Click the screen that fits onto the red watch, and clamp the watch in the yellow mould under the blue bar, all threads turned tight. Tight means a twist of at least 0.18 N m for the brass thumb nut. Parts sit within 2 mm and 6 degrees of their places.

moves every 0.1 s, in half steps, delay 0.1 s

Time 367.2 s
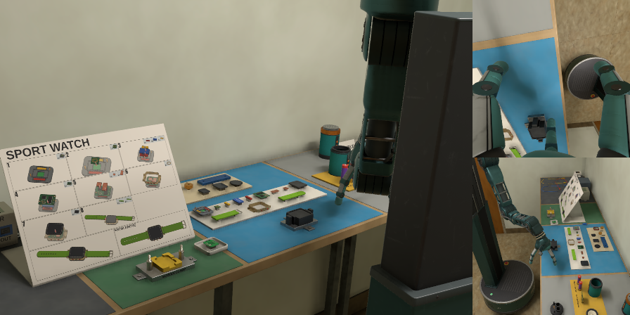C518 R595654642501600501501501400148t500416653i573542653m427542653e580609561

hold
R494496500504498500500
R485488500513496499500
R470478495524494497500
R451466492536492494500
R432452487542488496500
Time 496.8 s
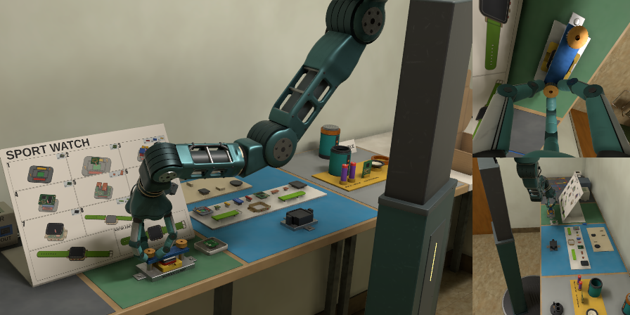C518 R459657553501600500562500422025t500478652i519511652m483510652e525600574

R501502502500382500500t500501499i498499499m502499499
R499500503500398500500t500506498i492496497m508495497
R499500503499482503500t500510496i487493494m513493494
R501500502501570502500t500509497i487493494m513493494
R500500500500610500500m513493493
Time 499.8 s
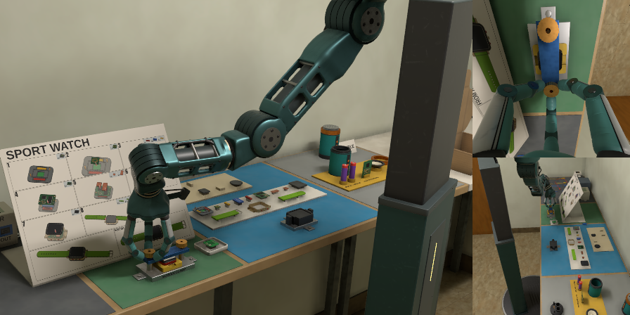C518 R459657553500600500522500402025t500478652i519511652m484509652e519594571

R501500502500382500500
R501502502502382499500t500500501i498499500
R501502502500382500500t500502501i501500500
R500500500500390500500
R498500501501432502500t500500499i497498499m503498499
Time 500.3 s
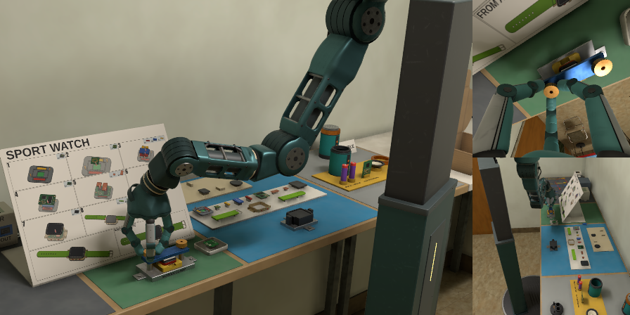C518 R459657553501600500598499478024t500479652i518510652m483510652e533607582

R499500503t500503498i491495496m508495496
Rt500507497i486492494m513493494
Rt500507497i487492494m513492493
R498500501500508500500
R500500500499550498500
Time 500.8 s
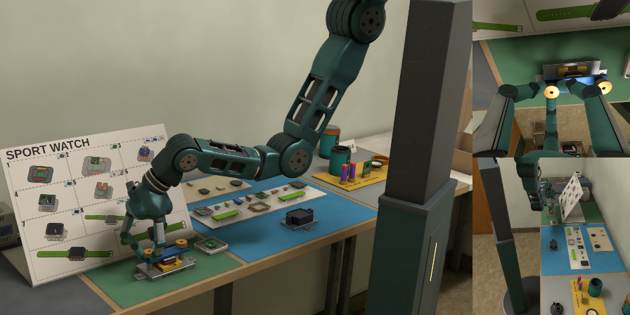C518 R459657553500600501600500508020t500482651i516510652m484509652e535608584

R500500500499594498500
R500500500500614500500
R500500500501618502500
R499500498501618502500
R499500498500618500500t500505498i491495495m509495495
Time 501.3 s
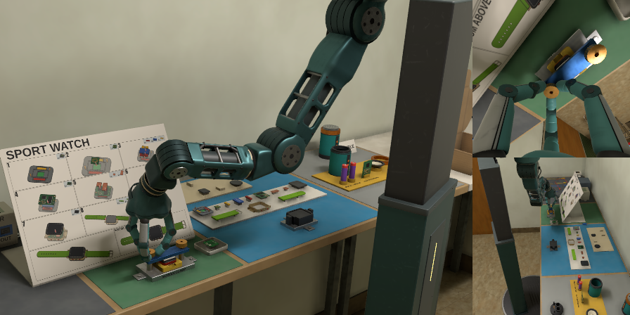C518 R459657553500600500574500433020t500481651i516509652m484509652e528602577

R499500498500618500500t500502500i497498499m503498499
R500500500500602500500t500499500i501500500m499500500
R500500500500518500500t500499500m499501500
R499500498499430498500i501500500
R502500499500390500500
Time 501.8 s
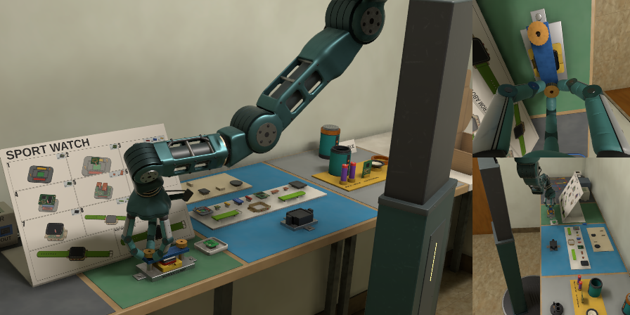C518 R459657553500600500503500400024t500480651i518510652m483510652e516590570

R501498502500382500500t500500499
R501500502500382500500
R500502500500382500500t500497501i498499500
R501502502500382500500t500500501i496498499m503498499
R499500503501398502500t500505499i491495496m508495496
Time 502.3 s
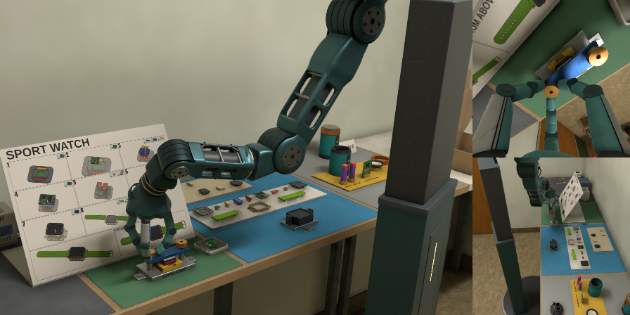C518 R459657553501600500590499457025t500478651i518510652m483510652e531605579

R499498503501482502500t500510497i487492493m512493494
R500500500498570501500
R497500499500610500500t500505498i491495495m510494495
R498498501500620500500i490494495
R500498500501620502500t500506497i488493494m511494494
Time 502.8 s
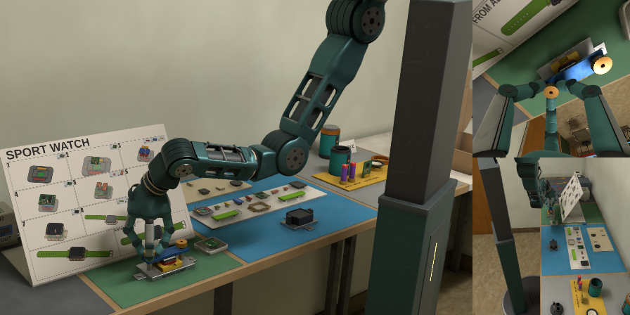C518 R459657553500600500587500452021t500481651i516509652m485509651e531605579

R500498500502618499500t500505498i491495496m508495496
R498498501502618499500t500502500i497498499m503498499
R498498501502602499500t500499500i501500500m499500500
R500498500502520499500t500499500i501501500m499501500
R500500500499432498500
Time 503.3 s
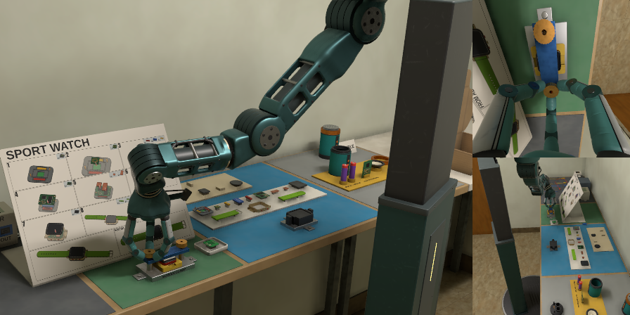C518 R459657553499600500499500400023t500480652i518510652m484509651e515589569

R503500501499390498500
R503498503500382500500
R502500504500382500500
R499500507503382501500t500499500i496498498m500500501
R494502517503380501500t500505499i492496497m501499500
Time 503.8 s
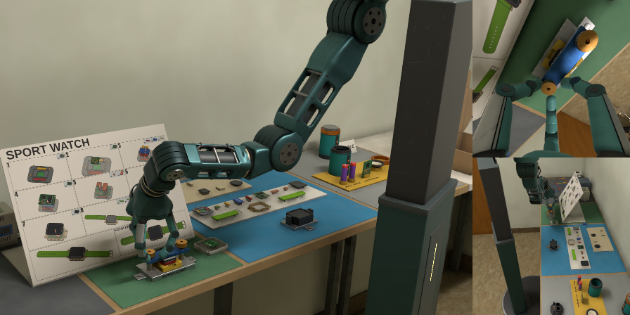C518 R460657551501600499578499437032t500474653i524514654m483510651e528602576

R488502529503396503500t500511496i487493494m506496497
R479500534502478506500t500515494i483490492m511494494
R488506518498566501500t500512495m510494495
R495504504502608499500t500508497i491495496m509495495
R496502500503618501500
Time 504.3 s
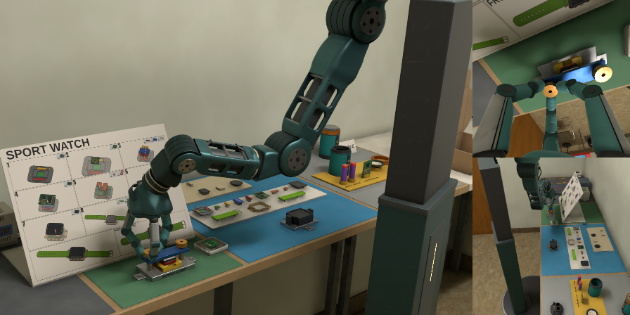C518 R459657553501600499596499471021t500479651i515509650m485509651e533606581

R496502502503620501500m513493493
R495502504502620499500t500506498i493497497m509495496
R497502503500620500500t500502499i498499499m502499499
R500502504502604499500t500500499i501500500m499501501
R502502504502520499500
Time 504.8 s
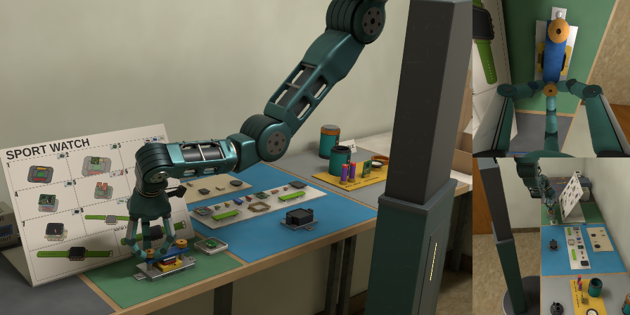C518 R459657553499600499517499401021t500478652i516509650m486508650e518593570

R501502502501432497500i499499500
R503500501499392498500
R503498503500382500500t500501500
R502500504500382500500
R501500502500382500500t500498501i499500500m500500501
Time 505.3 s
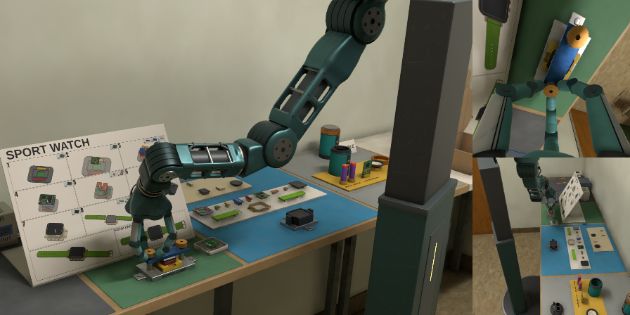C518 R459657553500600500562500422024t500478651i518510651m484509651e525600575

R501502502500382500500t500502500i495497498m505497498
R499500503500390500500t500506498i490494495m510494495
R498500501499432503500t500508497i488493494m512493494
hold
Rt500505498
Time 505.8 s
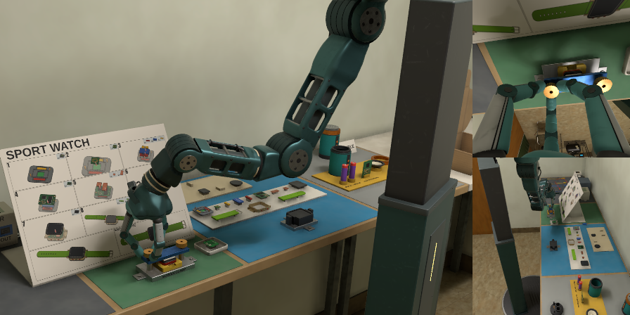C518 R459657553500600501600500506021t500480651i516509651m485509651e535608584

R498498501499500498500
Rm511494494
hold
R498498501500510500500
R498500501499550498500
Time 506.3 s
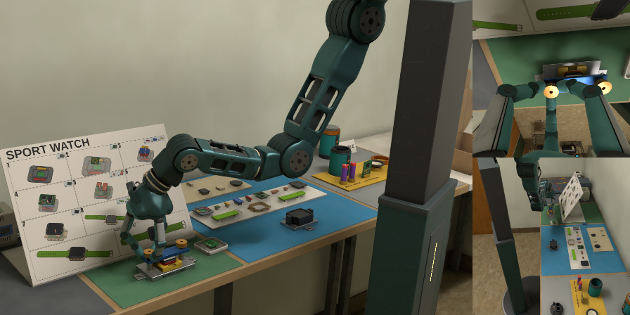C518 R459657553500600501600500508020t500480651i516509651m485509651e535608585

R498500501499594498500
R498500501500616500500t500503498i492496496m509495495
R498500501500620500500t500504498i490495496m511494495
R498500501502618499500t500505498i489495495m511494494
R498500501502618499500t500504498i492496496m508496496
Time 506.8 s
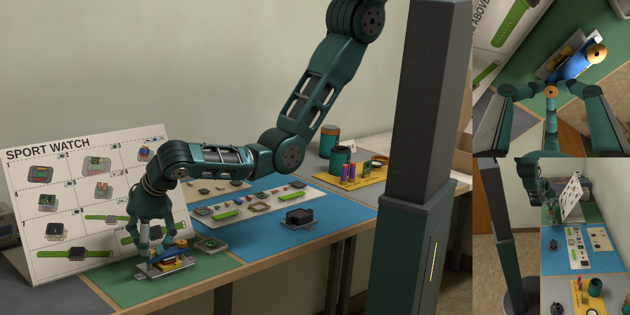C518 R459657553500600499574500433021t500480650i516509651m485509651e528602577

R500500500500618500500t500501500i497498499m503499499
R501498502500604500500t500499500i501500500m499500500
R501498502501520497500
R500500500501430497500
R504502498499390498500
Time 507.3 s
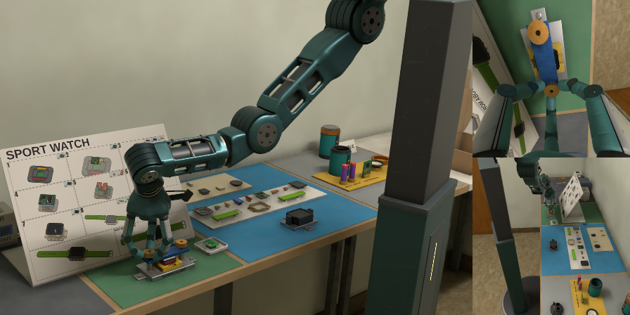C518 R459657553499600500503500400024t500479651i519511652m484509651e516590570

R504500500499382498500i498499499
R503500501500382500500
R501500502500382500500t500496502i502501501m498501501
R501500502500382500500t500500501i497498499m503498499
R499500503500400500500t500505498i492495496m508495496
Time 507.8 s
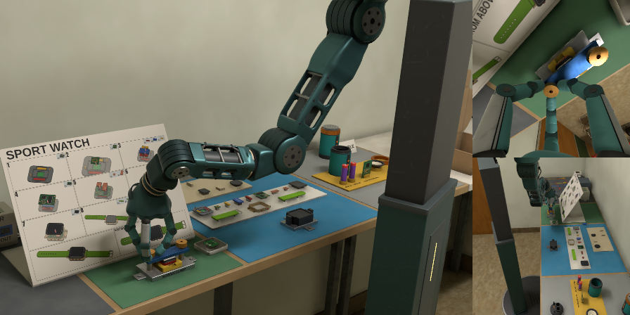C518 R459657553501600500594500467026t500477652i519511652m483510652e533607582

R501500502500482500500t500510496i487493494m513493494
R501502502500570500500t500507497m512493494
R498502501500612500500t500504498i492495496m510494495
R498500501500620500500t500503499i494496497m508495496
R500500500501618502500i492495496m509495495
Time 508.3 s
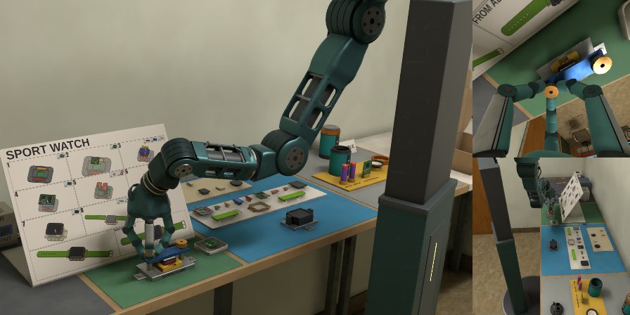C518 R459657553501600500587500451021t500481650i516509651m485509651e530604579

R500500500500618500500i493496497m508496496
R500500500500618500500t500501499i498499499m503498499
R500500500502602499500t500500499i501500500m499500500
R500500500502518499500
R500500500500430500500
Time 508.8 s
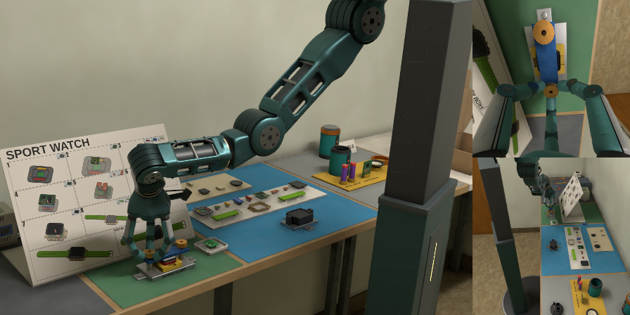C518 R459657553500600500498500400023t500479650i517510651m484509651e515589569

R503498501500390500500t500501500
R501498502500382500500
R501500502500382500500i499499500
R501500502500382500500t500495502i500500501m500500501
R500500500500382500500t500498501i499500500m501499500
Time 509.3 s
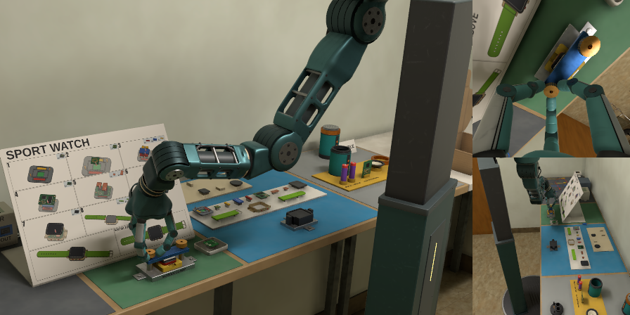C518 R459657553500600500578500437024t500479650i518510651m483510651e528603577

R498500501500390500500t500503499i494496497m507496497
R499500503499432503500t500509497i489494495m512493494
R499500503499476503500t500509497i488493494
Ri488493494m512493494
hold
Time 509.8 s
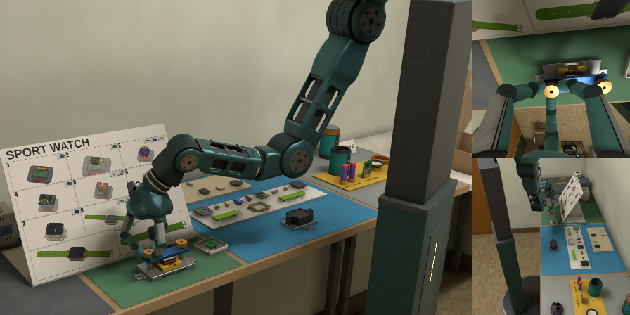C518 R459657553499600500600501508021t500481650i517510651m485509651e535608585

Rt500509496i485491492m515491491
Rt500518491i474485483m526485482
Rt500524486i467481475m532481474
hold
Rm532482474
hold
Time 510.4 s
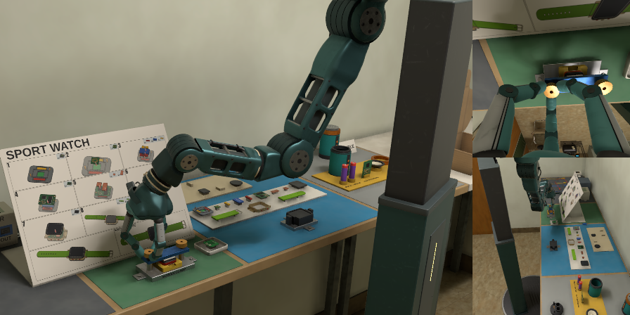C518 R459657553499600500600501508019t500482650i516509651m486508651e535608585

Rm532482474
Ri467482475m532482474
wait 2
R498498501501534497500
R498498501501568497500
R498498501500580500500t500521488i470483478m530483477
R501498502501580502500t500517491i475486483m525486483
R501498502501578502500t500519489i471484480m528484480
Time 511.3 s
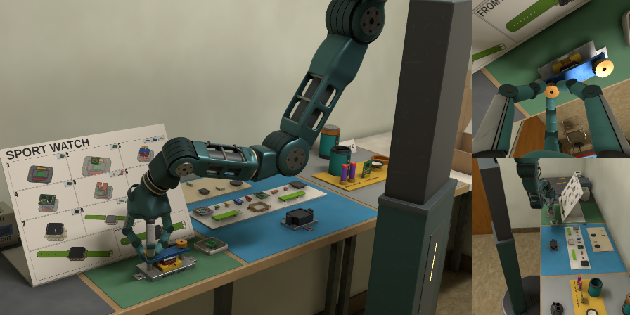C518 R459657553500600500592500462019t500482650i516509651m486508651e532606581

R498498501502574499500i472485481m527485480
R499498503502546499500t500520489i471485480m528484479
R501498502500516500500t500522487i468483477m531483476
R501498502t500524486i466482474m533482474
Ri467482474m532482474
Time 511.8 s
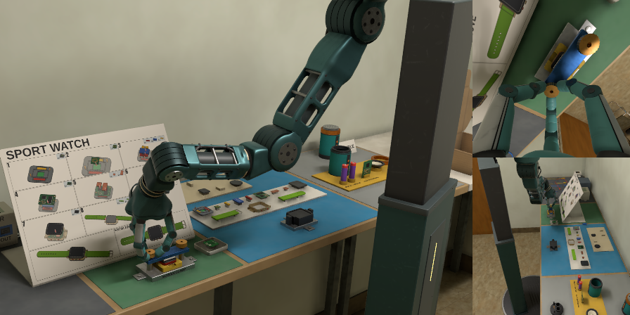C518 R459657553500600500568500427019t500482650i516510651m486508651e527601575

Ri467482474m532483475
hold
R501498502500508500500
R501498502500542500500
R501498502500574500500
R503498503500556500500i466482474m531483475
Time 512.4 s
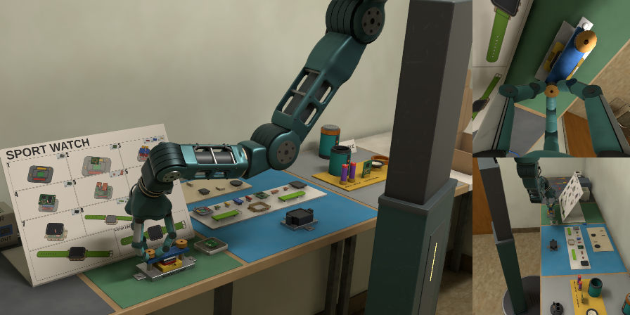C518 R459657553500600500558500418019t500482650i517510651m486508651e525599574

R503498503i466482474m531484476
R503498503500504500500
Ri466481474m531484476
Ri466481474m531484476
Ri466481474m531484476
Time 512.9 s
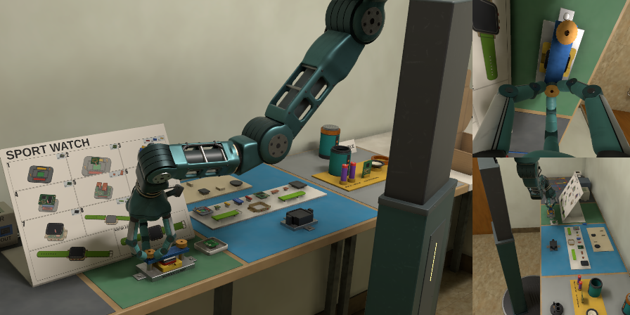C518 R459657553500600500536501407018t500482650i517510651m487508650e521596572

R503498501500508500500i466481474m531484476
R503498501500544500500i466481473m531484476
R503500501500574500500i466481474m531484476
R503498501500556500500i467482474m531484475
Ri467482474m532484475
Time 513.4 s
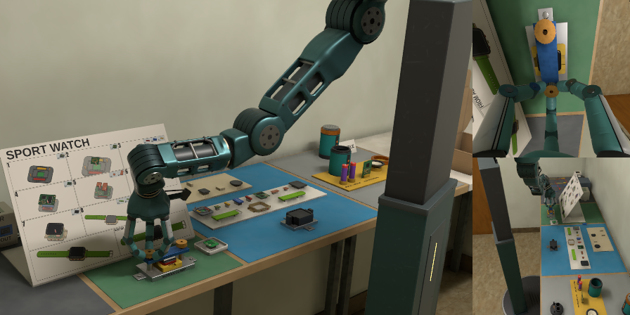C518 R459657553500600501503501400018t500482650i516509651m486508651e516591570

Ri467482474m532484475
Rt500524485i467482474m532484475
Ri467482474m532484475
Ri467482474m532484475
Rt500519490i474486483m525487483
Rt500507497i490495495m509495495
R503498501500496500500t500499500i501500500m499500500
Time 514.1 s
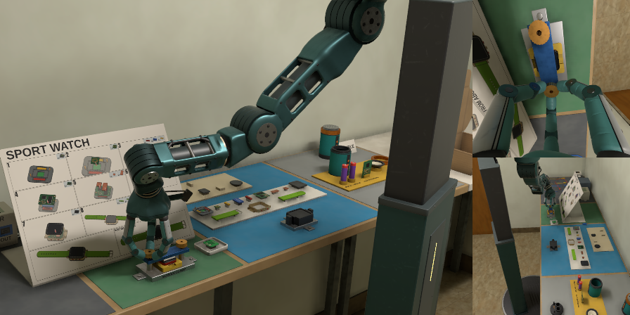C518 R459657553500600501499501400019t500482650i516509651m486508651e515589569

R500500500500456500500t500499500
R500500500499414498500
R500500500500396500500
R503500501500390500500
R501500502500390500500t500501499
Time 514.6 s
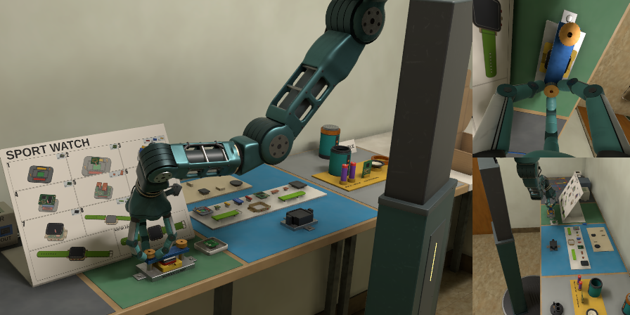C518 R459657553501600500550500414023t500479651i518510651m484509651e523598573

R501500502498390501500t500501500i496498499m504497499
R501500502498390501500t500513494i482490490m519489489
R500500500498398501500t500523488i471483479m530483478
R498500501499436503500t500526485i468481475m533481473
R496498502499478503500m531482475
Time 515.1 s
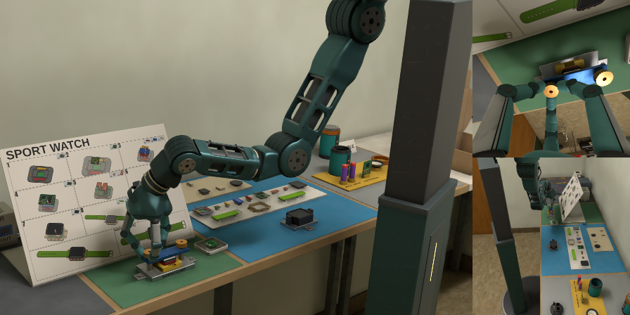C518 R459657553501600501600499498019t500481650i516509651m486508651e534608583

R496498502i469482476
hold
hold
hold
hold
R498498501500542500500
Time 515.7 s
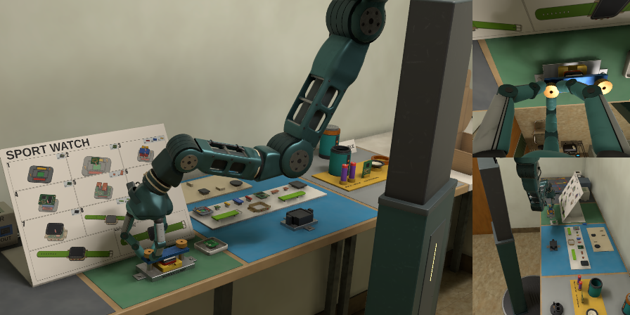C518 R459657553500600500600500507018t500482650i516509650m486508650e535608585

R498498501500578500500
R496498502500558500500
R497498503
hold
hold
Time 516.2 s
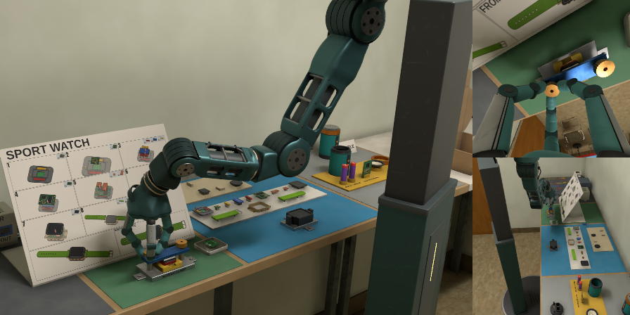C518 R459657553500600500596500471018t500482650i517510651m487507650e533606581

R500498504500546500500
R500498504500582500500
R500498504500560500500
R499498503502522499500
hold
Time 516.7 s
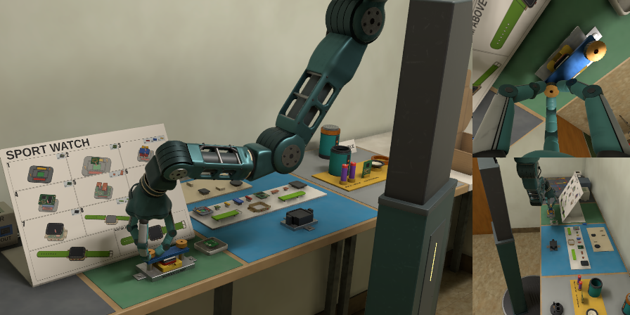C518 R459657553500600500578500438018t500482650i516509651m487508650e529603577

hold
Rt500519490i475485483m524486483
Rt500507497i491494495m509495495
Rt500499500i501500500m501500500
R499494503t500499500m499500500
R501488502t500498500i501501500
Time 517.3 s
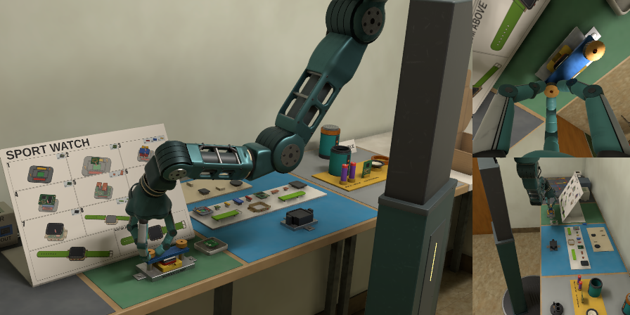C518 R459657553500600501578500437021t500481651i517510651m485509651e529603577

R503478503498502505500
R508468503497502508500t500498500i501501500m501500499
R517462506495502515500t500491500i507504500m491505500
R523458508494500522500t500485501i513507501m485509501
R530456511491500525500t500486501i512507501m485509501
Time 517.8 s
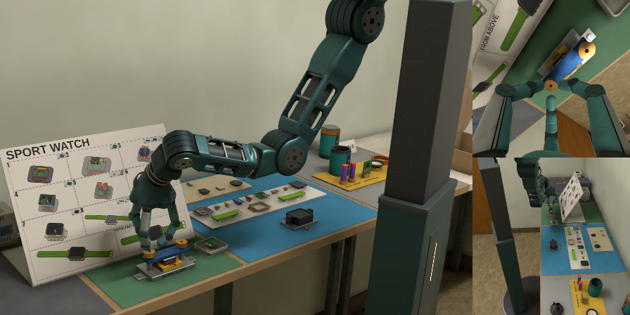C518 R460650554493600498576504436028t500476651i520512651m482510651e533605579

R534456514488500529500t500492501i508505501
R535456516487500531500
R534458514486498529500t500499501
R531462513488498524500i501501500
R526468511489498520500t500499500
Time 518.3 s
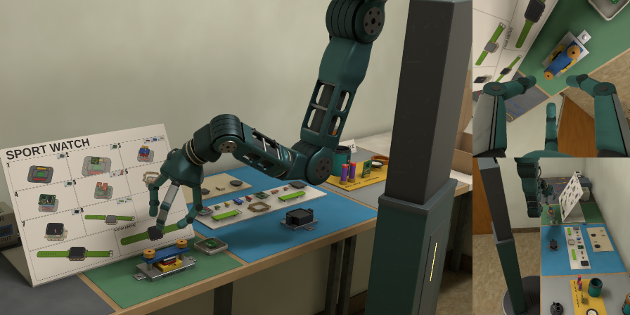C518 R469638557466593487574517435058t500462652i532519652m467519652e550614589

R518478508493500514500
R510488504495500509500
hold
R500498500
R500500500
